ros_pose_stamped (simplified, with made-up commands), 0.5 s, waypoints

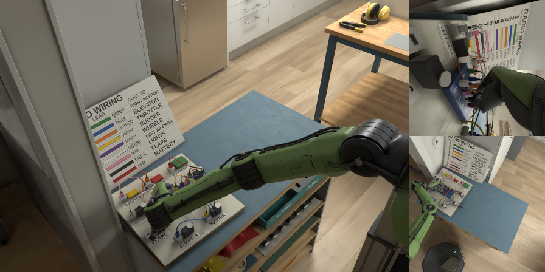R 196 -679 945, -74 6 -67, -14 -99 6, 0, tips 15 38 124, 16 55 126, 6 45 63, -10 44 55. Base. Camera 731 -27 1941, -55 -52 -66, -66 75 -4
pose: {position: {x: 0.1958, y: -0.6793, z: 0.9449}, orientation: {x: -0.910, y: 0.075, z: 0.409, w: 0.001}}
gripper: {position: 0.0000}
thumb: {thumb_x: 0.0145, thumb_y: 0.0380, thumb_z: 0.1244}
index: {index_x: 0.0160, index_y: 0.0555, index_z: 0.1257}
middle: {middle_x: 0.0065, middle_y: 0.0451, middle_z: 0.0626}
ring: {ring_x: -0.0099, ring_y: 0.0437, ring_z: 0.0553}
base: {forward: 0.0000, left: 0.0000, turn_left: 0.000}

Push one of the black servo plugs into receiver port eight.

pose: {position: {x: 0.1971, y: -0.6784, z: 0.9426}, orientation: {x: -0.910, y: 0.075, z: 0.409, w: 0.001}}
thumb: {thumb_x: 0.0175, thumb_y: 0.0586, thumb_z: 0.1169}
index: {index_x: 0.0201, index_y: 0.0359, index_z: 0.1174}
middle: {middle_x: 0.0064, middle_y: 0.0453, middle_z: 0.0630}
